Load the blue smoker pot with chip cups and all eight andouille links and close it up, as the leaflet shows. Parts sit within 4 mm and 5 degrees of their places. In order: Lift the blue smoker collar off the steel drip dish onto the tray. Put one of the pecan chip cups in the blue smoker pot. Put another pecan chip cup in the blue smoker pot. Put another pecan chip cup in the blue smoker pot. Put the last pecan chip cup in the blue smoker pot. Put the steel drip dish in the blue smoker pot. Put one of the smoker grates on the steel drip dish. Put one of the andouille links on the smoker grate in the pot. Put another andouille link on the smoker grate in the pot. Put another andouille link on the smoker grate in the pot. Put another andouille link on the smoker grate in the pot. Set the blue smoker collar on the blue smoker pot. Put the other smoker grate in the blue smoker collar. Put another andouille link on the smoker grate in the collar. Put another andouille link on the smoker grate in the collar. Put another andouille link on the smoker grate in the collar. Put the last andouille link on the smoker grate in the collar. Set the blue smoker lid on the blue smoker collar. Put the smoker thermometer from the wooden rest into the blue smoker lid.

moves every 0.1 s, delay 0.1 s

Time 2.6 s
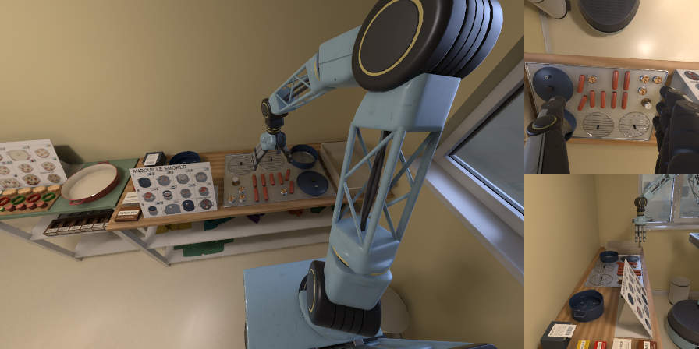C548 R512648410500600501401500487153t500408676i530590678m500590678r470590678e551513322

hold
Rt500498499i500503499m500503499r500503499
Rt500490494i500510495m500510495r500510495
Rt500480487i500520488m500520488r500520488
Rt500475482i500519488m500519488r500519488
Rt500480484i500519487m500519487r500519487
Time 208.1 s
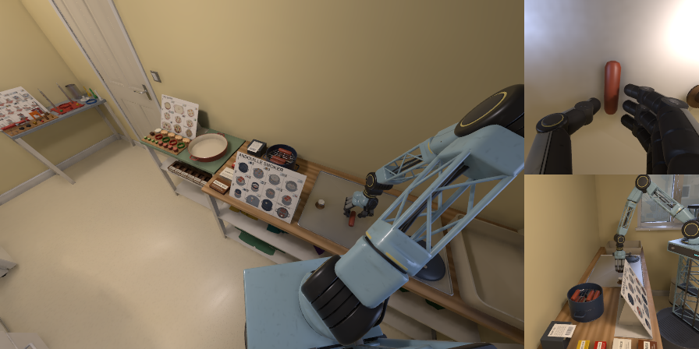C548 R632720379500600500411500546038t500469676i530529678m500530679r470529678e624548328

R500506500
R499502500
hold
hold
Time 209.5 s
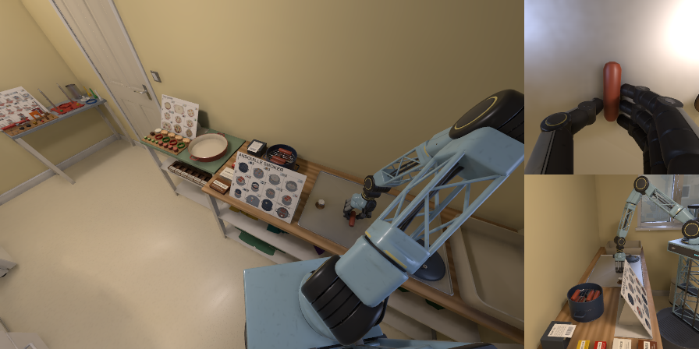C548 R632724378500600500411500546026t500474676i530522678m500523678r470521678e624550331

R500493500i500496499m500494499
R500482500r500497499
R499469501
R497461504500501500500m500495498
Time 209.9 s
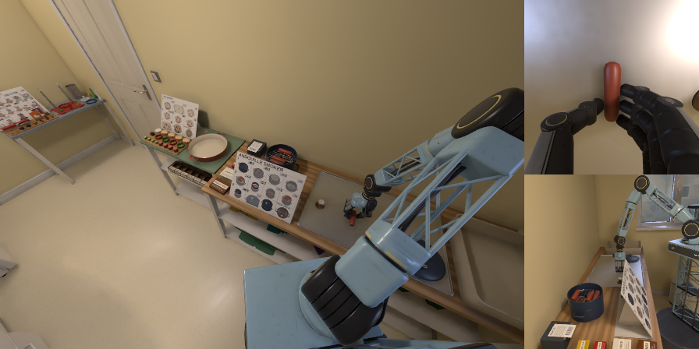C548 R632722378500600500411500546024t500476675i530522678m500522678r470520677e624548329

R490460512500505501500
R480464523500511502500
R470471533501515502500
R464478540501517502500
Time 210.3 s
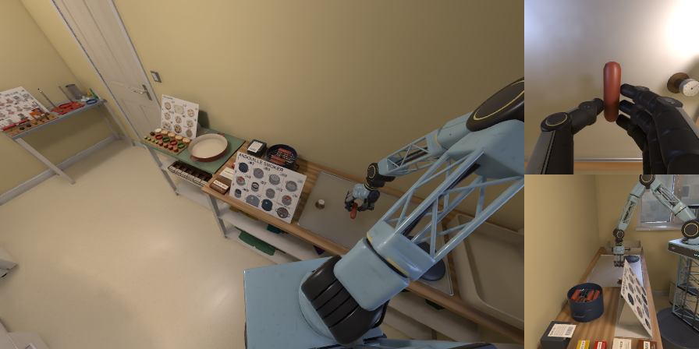C548 R628706383499600500415499553024t500475675i530522678m500522678r470519677e618539323

R462483542501519502500
R462486544502520502500
R461488544502520502500
R461488544502519502500
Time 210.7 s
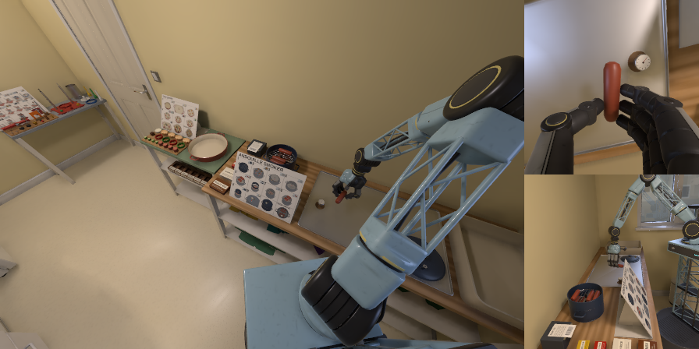C548 R613698400497600503432496573024t500475675i530522678m500522678r470519677e607536330

R461488544502519501500
R461488543503520501500
R460488544503520501500
R461489543503519501500
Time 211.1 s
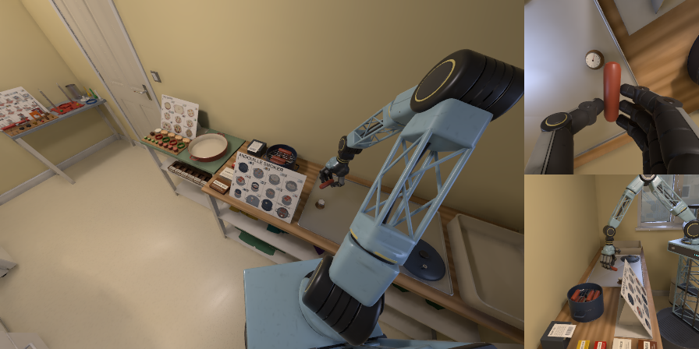C548 R597693418496600507454492589024t500475675i530522678m500522678r470519677e595535340

R461489544503519501500e469503521
R461489544503520500500e468504520
R461488544503520500500e465505521
R460490544503519500500
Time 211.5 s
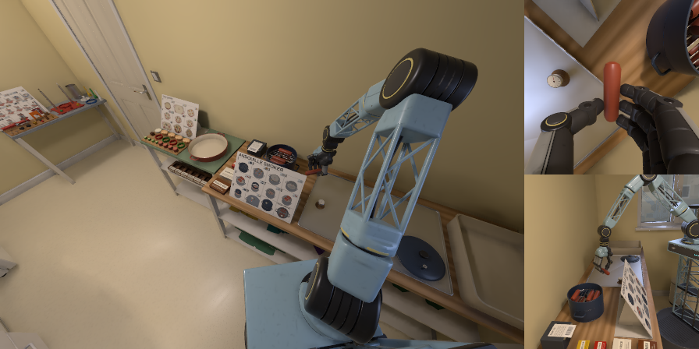C548 R581689436498599511481489598024t500475675i530522678m500522678r470519677e582536348

R460492544503519500500
R460495544503520500500
R460497544503520499500
R459499545503520499500
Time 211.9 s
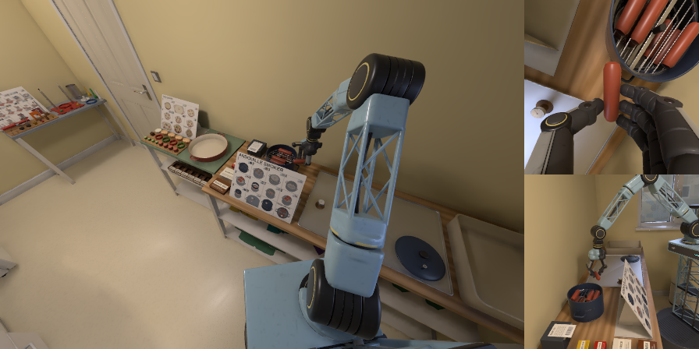C548 R567686451500599514505486599024t500475675i530522678m500522678r470519677e566540358

R459501544503520499500
R460501545504520499500
R464501540503518498500
R470501533503515498500
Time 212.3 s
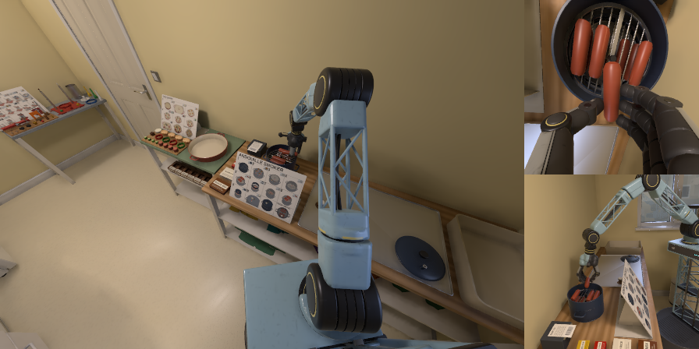C548 R549685472506598517536482592024t500475675i530522678m500522678r470519677e549549367

R480501522502510499500
R491500511
hold
hold
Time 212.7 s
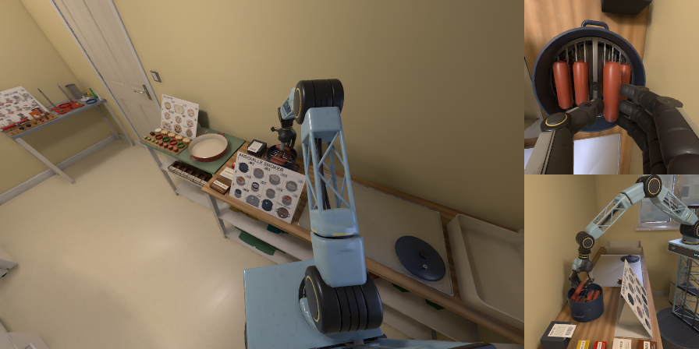C548 R540686482510598517549480585024t500475675i530522678m500522678r470519677e539557372

hold
R502510499501501500500
R503521499
R502527499500501500500
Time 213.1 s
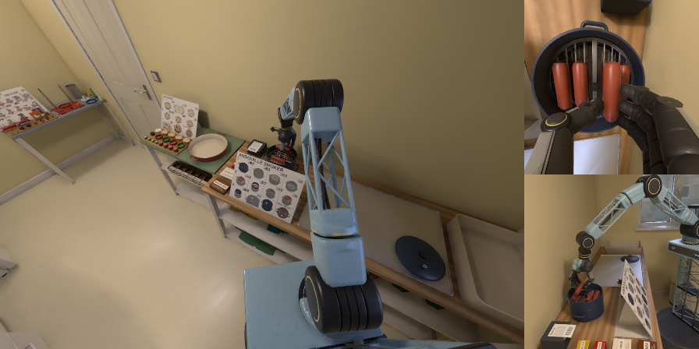C548 R540687482510598518550479584024t500475675i530522678m500522678r470519677e538557373

R501524499
R500518499
R500514499
R500507500
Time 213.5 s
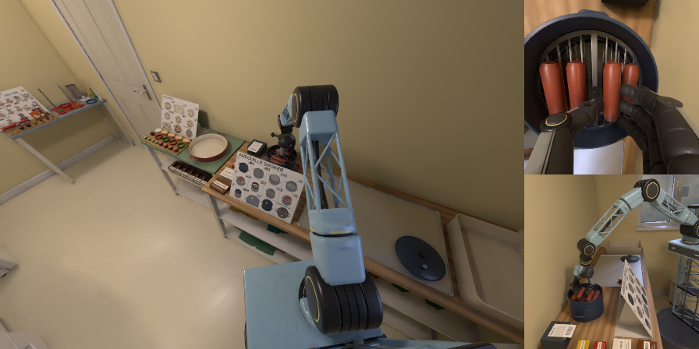C548 R541697482510598518550479584024t500476675i530522678m500522678r470519677e538562376

Rt500504499i500498499m500497499r500498500
Rt500505499
hold
Rt500506498
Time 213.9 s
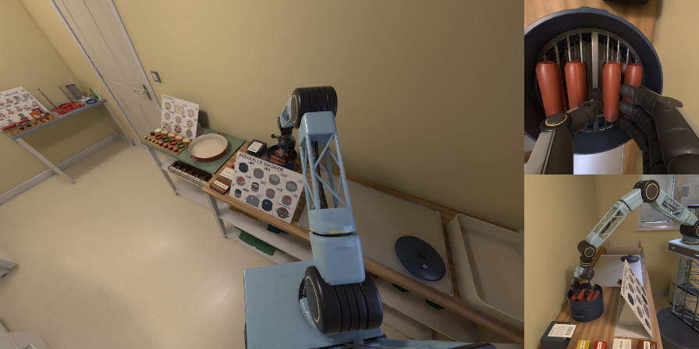C548 R540698482510598518550479584024t500475676i530521678m500522678r470519678e538563376

Rt500503499i500499500m500498500r500499500
R499500499t500500499i500499500m500499500r500501500
R499499499t500499500i500501500m500501500
R499497499r500501500
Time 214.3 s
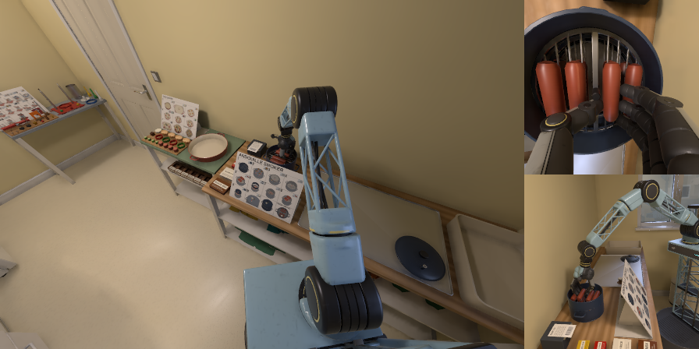C548 R540698482511598518550479584024t500475676i530522678m500522678r470519678e538562376

R499490499t500499500i500502500m500501500r500501500
R498480497499500500500t500499500i500502500m500502500r500502500
R496472497496500502500t500498500i500502500r500502500
R495469498492500505500t500499500i500502500m500502500r500504500
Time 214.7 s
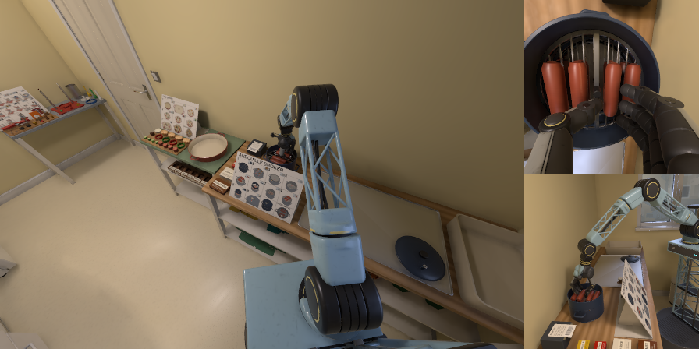C548 R540695481511598518550479584028t500473676i530523678m500524678r470521678e537560374

R496471501489500507500r500504500
R496473502487500507500
R495480501490500506500i500501500
R497490501494500504500r500501500
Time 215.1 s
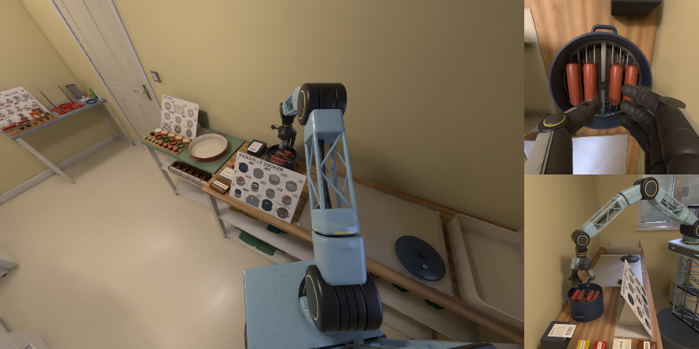C548 R538683480503600505551494586031t500472676i530525678m500525678r470525678e543560375

hold
R501500500
hold
hold
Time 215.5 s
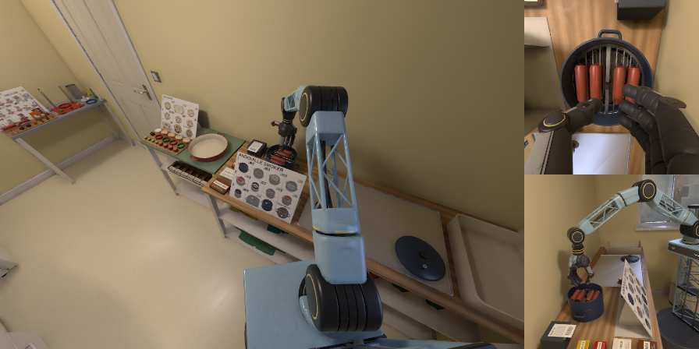C548 R537680480500600500551500586031t500472676i530526678m500525678r470525678e545562376

hold
R507500493500499500500e507493495
R513500487500497500500e511488492
R512499489e509490493
R504499496500499500500e503496497
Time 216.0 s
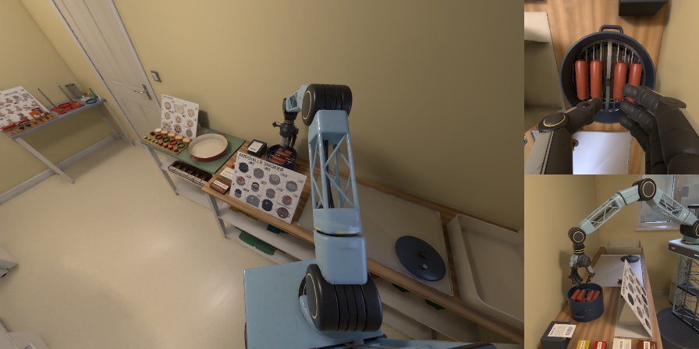C548 R540680478500600500550500587031t500472676i530526678m500525678r470526678e547560375

R499501500
hold
hold
hold
